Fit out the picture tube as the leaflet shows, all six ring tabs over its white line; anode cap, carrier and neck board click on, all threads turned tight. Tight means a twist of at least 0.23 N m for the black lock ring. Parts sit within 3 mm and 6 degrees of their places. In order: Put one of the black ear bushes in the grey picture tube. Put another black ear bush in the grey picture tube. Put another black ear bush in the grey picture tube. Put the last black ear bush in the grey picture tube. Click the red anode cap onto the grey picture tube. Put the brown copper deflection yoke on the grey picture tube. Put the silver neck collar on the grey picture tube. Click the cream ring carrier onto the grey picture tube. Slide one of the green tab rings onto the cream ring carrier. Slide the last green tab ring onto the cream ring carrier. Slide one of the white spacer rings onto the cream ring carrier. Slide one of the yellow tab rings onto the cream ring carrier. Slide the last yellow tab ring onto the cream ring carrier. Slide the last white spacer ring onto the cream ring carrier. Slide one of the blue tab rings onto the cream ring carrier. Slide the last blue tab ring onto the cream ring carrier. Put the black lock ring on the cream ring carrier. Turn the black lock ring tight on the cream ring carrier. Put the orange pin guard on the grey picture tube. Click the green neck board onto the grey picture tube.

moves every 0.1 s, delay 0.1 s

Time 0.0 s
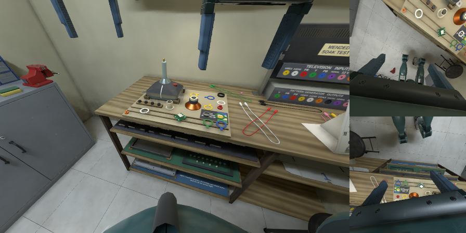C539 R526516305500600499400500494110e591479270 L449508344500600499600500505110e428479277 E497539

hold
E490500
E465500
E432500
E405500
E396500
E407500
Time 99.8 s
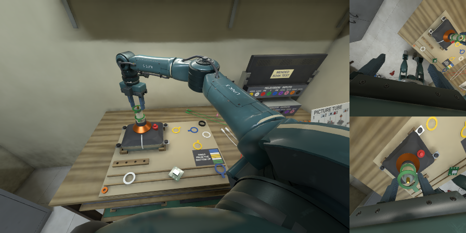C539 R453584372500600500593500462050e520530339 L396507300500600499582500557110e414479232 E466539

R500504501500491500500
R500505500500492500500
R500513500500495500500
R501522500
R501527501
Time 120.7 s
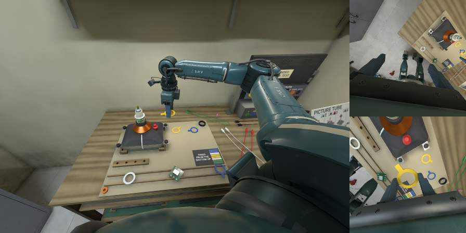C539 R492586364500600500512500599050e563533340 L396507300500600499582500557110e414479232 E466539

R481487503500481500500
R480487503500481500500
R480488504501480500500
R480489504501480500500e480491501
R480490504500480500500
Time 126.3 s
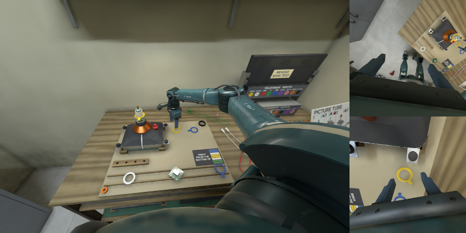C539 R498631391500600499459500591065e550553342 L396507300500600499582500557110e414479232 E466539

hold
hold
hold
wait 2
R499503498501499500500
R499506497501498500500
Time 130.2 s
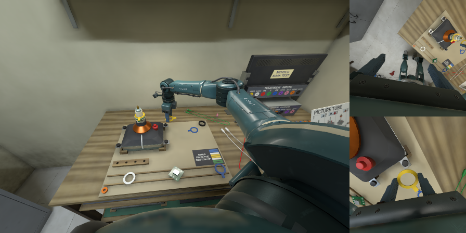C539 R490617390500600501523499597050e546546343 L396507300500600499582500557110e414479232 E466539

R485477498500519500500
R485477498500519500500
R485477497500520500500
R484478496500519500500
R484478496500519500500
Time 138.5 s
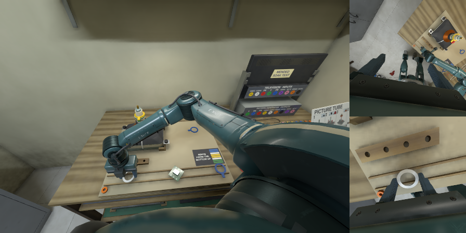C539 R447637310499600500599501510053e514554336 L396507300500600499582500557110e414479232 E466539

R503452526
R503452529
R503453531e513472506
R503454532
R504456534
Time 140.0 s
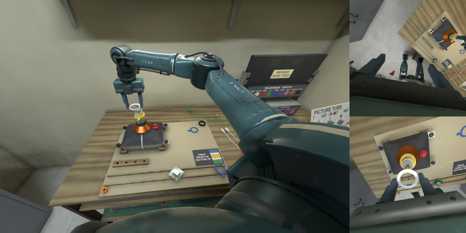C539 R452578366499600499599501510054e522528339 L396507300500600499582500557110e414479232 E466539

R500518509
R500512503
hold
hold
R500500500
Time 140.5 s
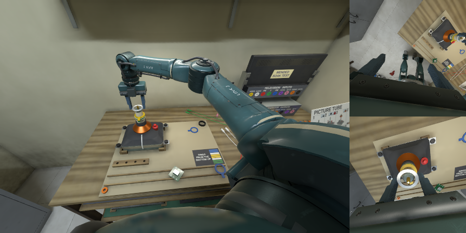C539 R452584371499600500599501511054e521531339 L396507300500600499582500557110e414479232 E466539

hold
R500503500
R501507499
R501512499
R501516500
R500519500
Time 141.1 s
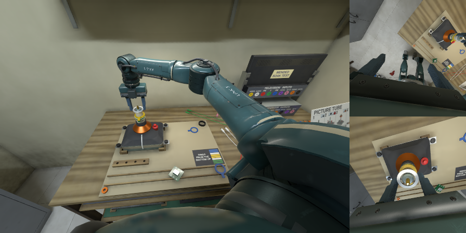C539 R453587371499600500599501510054e521533340 L396507300500600499582500557110e414479232 E466539

R500518500
R500513500
R500506500
R500503500
hold
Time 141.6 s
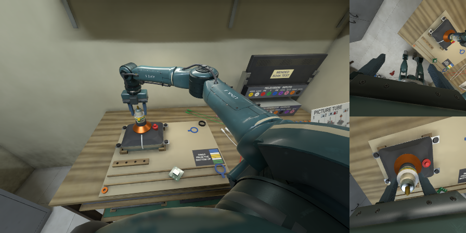C539 R453594371499600500599501510054e521536340 L396507300500600499582500557110e414479232 E466539

hold
R500500500500500500510
R500500500500500500508
hold
hold
R500494500
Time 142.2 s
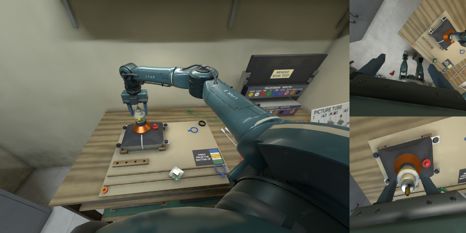C539 R453594371500600500599500510062e521536340 L396507300500600499582500557110e414479232 E466539

R500484499500499500500
R503473497500498500500
R509465492500497500500
R517467486500497500500
R525474480500497500500
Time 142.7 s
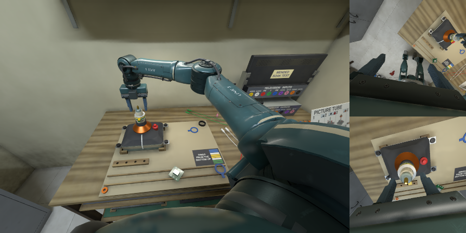C539 R454585370500600500599500513062e524531340 L396507300500600499582500557110e414479232 E466539

R533486475499497499503
R540497471499496499500
R544507469500496500500
R545514470500496500500e550505499
R545519471499496500500e547507496
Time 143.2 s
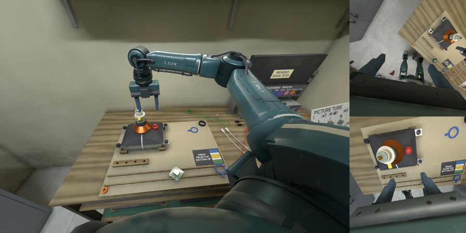C539 R472578356500600500598500519065e546529342 L396507300500600499582500557110e414479232 E466539

R544522473499495499500e546508493
R544525475499495499500
R544526476499496499500
R544527477500496500500
R544527478500496500500
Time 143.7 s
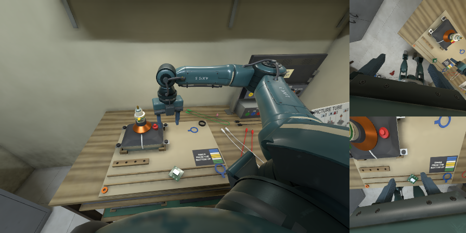C539 R493588344500600500596500527065e570533338 L396507300500600499582500557110e414479232 E466539

R544529480499495499500
R544530481499495499500
R544530482500496500500
R544530483500496500500
R544531484500496499500
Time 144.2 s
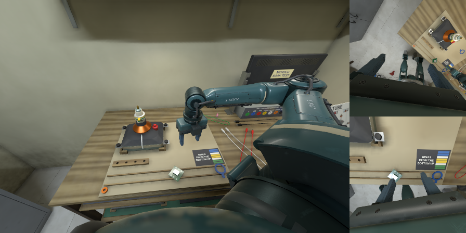C539 R518604332500600500594500535065e592540326 L396507300500600499582500557110e414479232 E466539

R544531485500495499500
R544532486500495499500
R544532487500496500500
R543532489500496500500
R541530491500496499500e518496467 Le500499500
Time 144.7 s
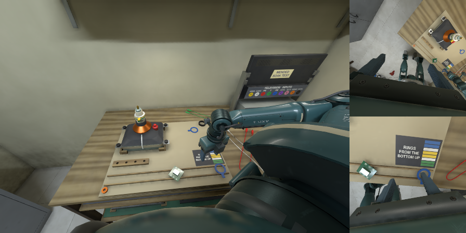C539 R541621324500600500591500542065e610541307 L396507300500600499582500557110e414479232 E466539

R534526493500497499500
R524519496500498500500
R515511497
R505504499500499500500
R501501500
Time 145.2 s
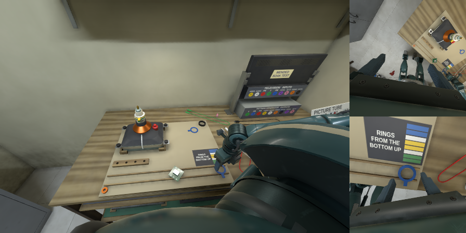C539 R556632321500600500589500547065e615540295 L396507300500600499582500557110e414479232 E466539

hold
hold
R497505501
R495511501
R497516501
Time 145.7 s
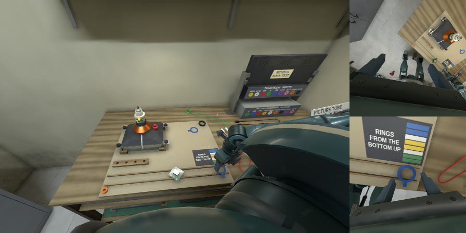C539 R556634321500600500588500547065e615540296 L396507300500600499582500557110e414479232 E466539

R499516500
R500512500
R500506500
hold
hold
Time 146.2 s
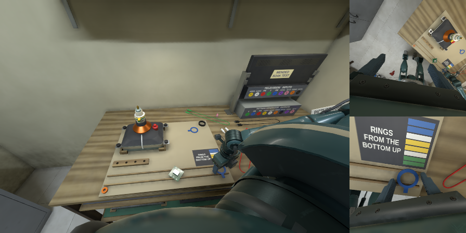C539 R555640321500600500588500547065e613541302 L396507300500600499582500557110e414479232 E466539

R500500500500500500480
hold
hold
hold
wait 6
R498492501500500500509
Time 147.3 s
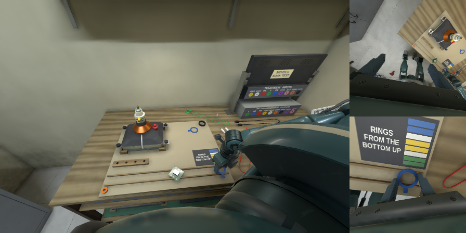C539 R555640321500600500588500547050e613541302 L396507300500600499582500557110e414479232 E466539

R494482503
R484472508
R475467512
R467464516500499500500
R463464517500499500509
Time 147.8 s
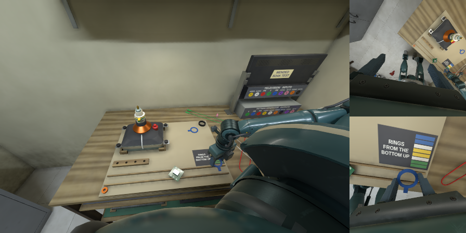C539 R547628325500600500588500547050e612541302 L396507300500600499582500557110e414479232 E466539

R461465519
R460466519
R460467520
R459468520500500501500
R458469520e466490532 Le500500500
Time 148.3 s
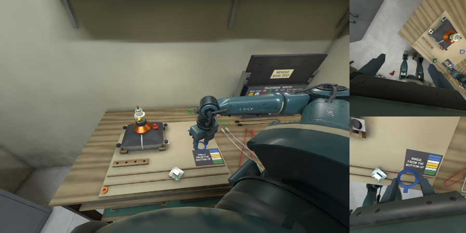C539 R527610335501600500588499548050e601542318 L396507300500600499582500557110e414479232 E466539

R458470520
R458470521
R458471520
R457472521
R457473521500499500500
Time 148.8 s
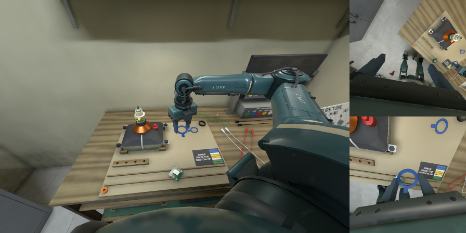C539 R505594346500600500588500548050e581536333 L396507300500600499582500557110e414479232 E466539

R456474521
R456475521
R455476522e452486510
R454478523e453485506
R453481523
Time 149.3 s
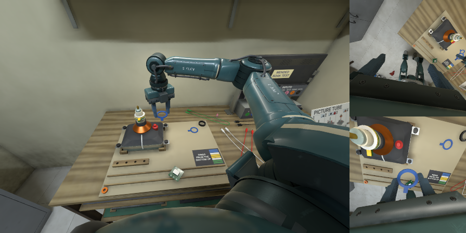C539 R482581357501600499587500549050e558530341 L396507300500600499582500557110e414479232 E466539

R454484523
R454490523
R456498522
R464509518
R474518513501499501500
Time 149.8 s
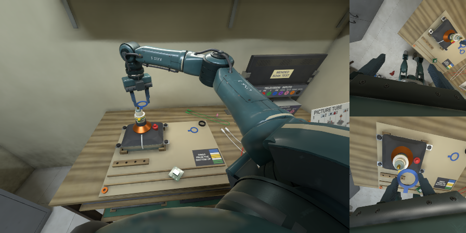C539 R458576368501600499587500549050e530527341 L396507300500600499582500557110e414479232 E466539

R486522508
R494520505
R499512502500500500500
hold
hold
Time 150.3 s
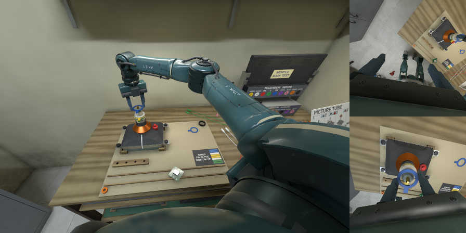C539 R452584371500600500587500550050e521531339 L396507300500600499582500557110e414479232 E466539

R501503499
R501507499
R500512500
R500515500
R500517500
R500517500
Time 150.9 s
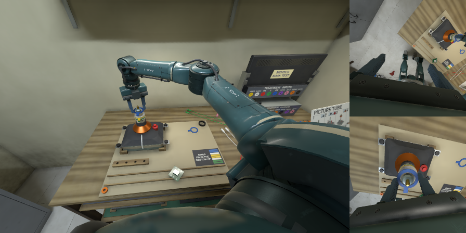C539 R453588371500600500587500550050e521533340 L396507300500600499582500557110e414479232 E466539

R500512500
R500506500
R500502500
hold
hold
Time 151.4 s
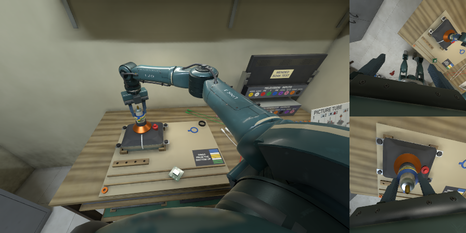C539 R453593371500600500587500550050e521536340 L396507300500600499582500557110e414479232 E466539

R500501500500500500512
hold
hold
hold
R500498500
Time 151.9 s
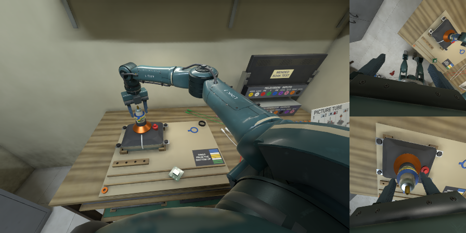C539 R453594371500600500587500550062e521536340 L396507300500600499582500557110e414479232 E466539

R501490499500498500500
R502480499500497500500
R508475496500495500500
R515477493500494500500
R527485490500492500500
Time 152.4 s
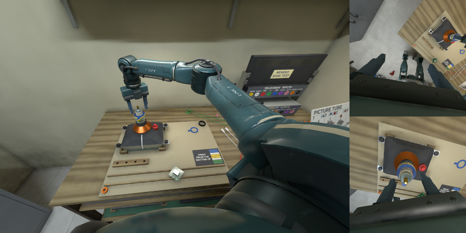C539 R455586370500600500584500554062e523533340 L396507300500600499582500557110e414479232 E466539

R536494488500491500500
R544505489500490500500
R548514491500488500503
R549522495499488499500
R547526498499488499500
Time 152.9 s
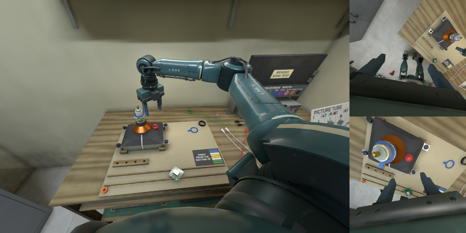C539 R476587365500600501573500569065e545532343 L396507300500600499582500557110e414479232 E466539

R546528502499488499500
R545530505500488500500
R544532508500488500500e535509491
R542532511500488500500
R540532514500488499500
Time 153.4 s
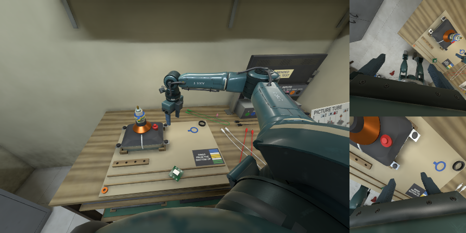C539 R499602367500600500556500583065e567538340 L396507300500600499582500557110e414479232 E466539

R539533517500488499500
R537534520500488500500
R536534522500488500500
R535534524500488500500
R533533526500489500500
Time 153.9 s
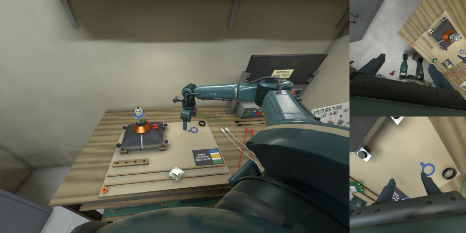C539 R519620377500600500537500593065e577544336 L396507300500600499582500557110e414479232 E466539

R529531527500489500500
R524528526500489500500
R517521520501492500500
R511514514501495500500
R505506507
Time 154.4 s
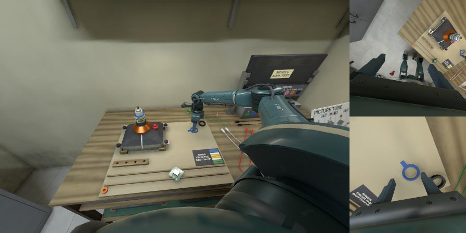C539 R531634389500600500521500598065e576549336 L396507300500600499582500557110e414479232 E466539

hold
R500500500
hold
R500501500
R500505501500499500500
R499511501
R499516501500499500500
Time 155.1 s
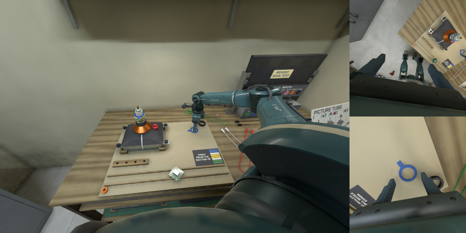C539 R532635390500600500519500598065e575550336 L396507300500600499582500557110e414479232 E466539

R499518500
R500514500
R500507500
hold
R500501500
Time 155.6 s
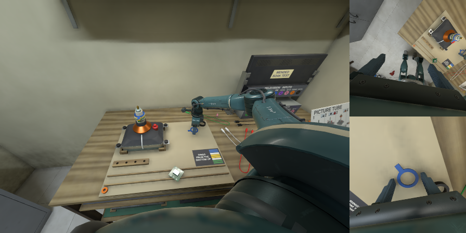C539 R532642390500600500518500598065e572554337 L396507300500600499582500557110e414479232 E466539

R500500500500500500480
hold
hold
hold
hold
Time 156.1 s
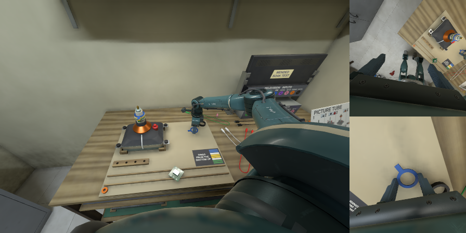C539 R532642390500600500518500598050e572554337 L396507300500600499582500557110e414479232 E466539

hold
R500500500500500500495
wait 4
R498493500500498500509
R496484499500496500500
R490473498500491500500e503486501
R485465496500487499500
R479460495500484499500
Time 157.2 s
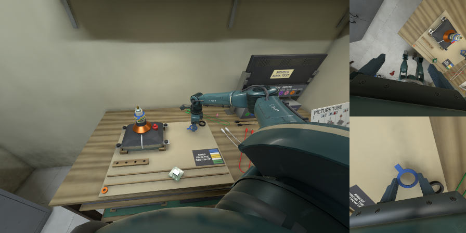C539 R529635390500600500509500600050e573551337 L396507300500600499582500557110e414479232 E466539

R476458494499482500509
R473457493499481500500
R471457493500481500500
R470459493500481500500
R469460493500482500500
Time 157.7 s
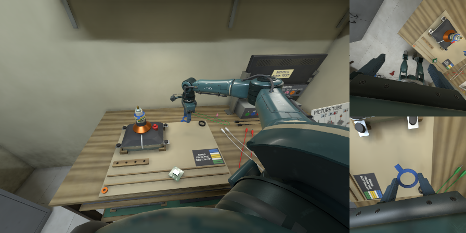C539 R516613386500600500476500597050e572543338 L396507300500600499582500557110e414479232 E466539

R468461492499482500500
R467462491500481500500
R466464491500481500500e477483506
R464465491500482500500
R462466491500482500500
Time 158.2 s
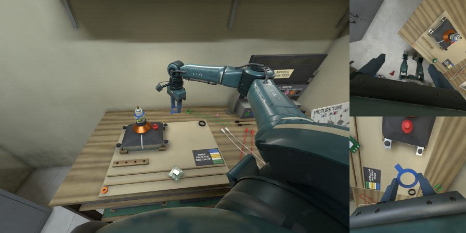C539 R499593382500600500445500584050e563536341 L396507300500600499582500557110e414479232 E466539

R460468491500481500500
R459472490500481500500
R457475489500482500500
R455479489500482500500
R453484489500482500500
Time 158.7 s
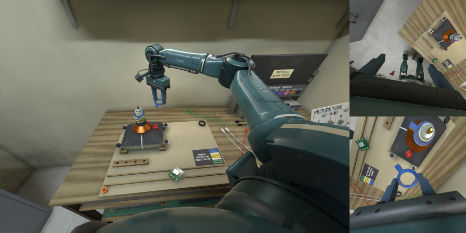C539 R477577377500600500421500561050e546529342 L396507300500600499582500557110e414479232 E466539

R454494489500482500500
R456503489500483500500
R463513491500484500500
R472520494500486500500
R484521497500490500500
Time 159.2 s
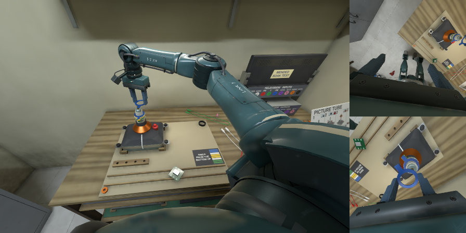C539 R456578372500600500406501534050e525528340 L396507300500600499582500557110e414479232 E466539

R493518499500493500500
R498510500
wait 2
R500500500
R500501500
R500503500500499500500
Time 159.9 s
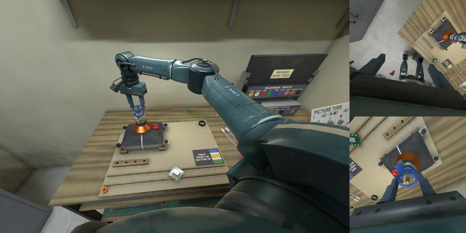C539 R452584371501600500403501526050e520532339 L396507300500600499582500557110e414479232 E466539

R501507500
R501516501
R500524501
R500520500
R500510500
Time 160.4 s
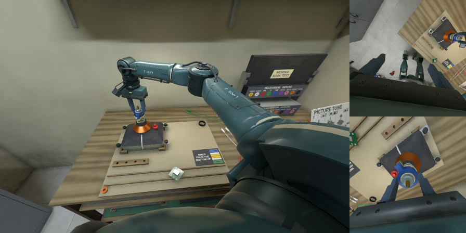C539 R453589371501600500403501525050e520535340 L396507300500600499582500557110e414479232 E466539

hold
hold
hold
R500500500500500500512
hold
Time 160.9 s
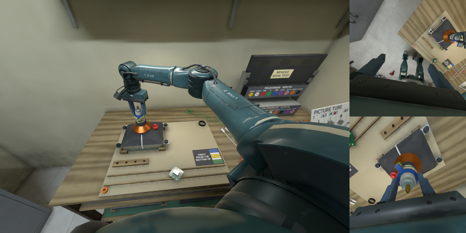C539 R453593371500600500403500525051e521536340 L396507300500600499582500557110e414479232 E466539

hold
hold
R500499500
R500491501500501500500
R502484504500503500500
R509483512500505500500
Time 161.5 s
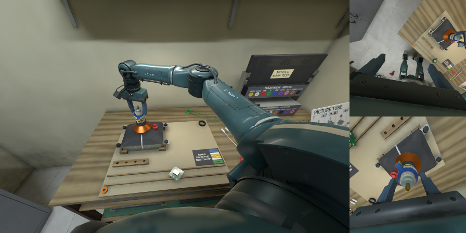C539 R453590371500600500403500526062e521535340 L396507300500600499582500557110e414479232 E466539

R518488521500506500500
R528498530500508500500
R536507536500510500503
R541515537500511500500
R543519534500511500500
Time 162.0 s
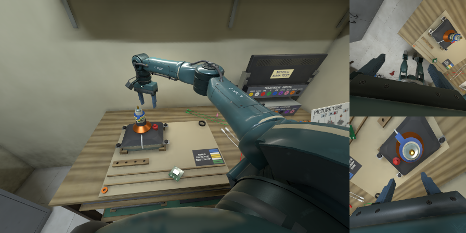C539 R465588385500600500408500539065e525534341 L396507300500600499582500557110e414479232 E466539

R544522530500511500500
R545523528501511500500
R546525525501511500500
R547526522500512500500
R547527518500512500500
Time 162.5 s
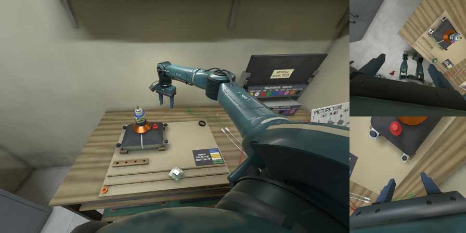C539 R489600400500600500418500557065e537540343 L396507300500600499582500557110e414479232 E466539

R547527516500511500500
R548528513500511500500
R549528511500511500500
R549529507501511500500
R549529505501511500500
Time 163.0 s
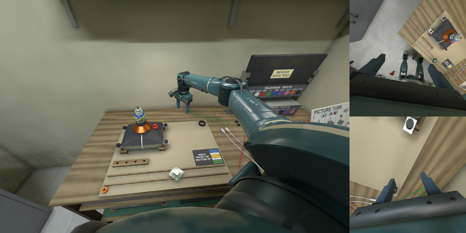C539 R514615407500600500431500573065e549547343 L396507300500600499582500557110e414479232 E466539

R550529502500511500500
R550529500500511500500e524509495
R547528497500511500500e524507493
R543525495500510500500
R533520494500507500500
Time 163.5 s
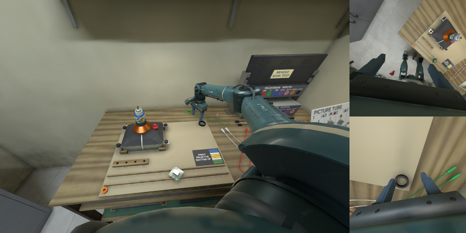C539 R539630407500600500447500585065e562552340 L396507300500600499582500557110e414479232 E466539

R522514495500505500500
R510507497
R504502499500501500500
hold
hold
R500505501
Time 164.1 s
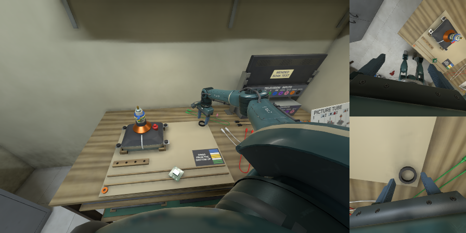C539 R548635406500600500452500588065e568554338 L396507300500600499582500557110e414479232 E466539

R501510501
R501515500
R501515500500501500500
R500511500
R500506501
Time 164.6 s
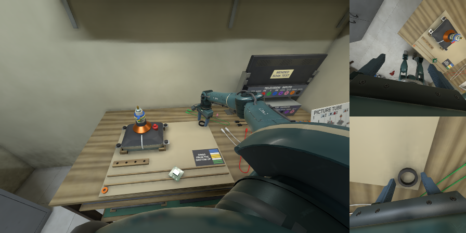C539 R548640406500600500453500588065e566557338 L396507300500600499582500557110e414479232 E466539

hold
R500501500
hold
R500500500500500500460
R500500500500500500460
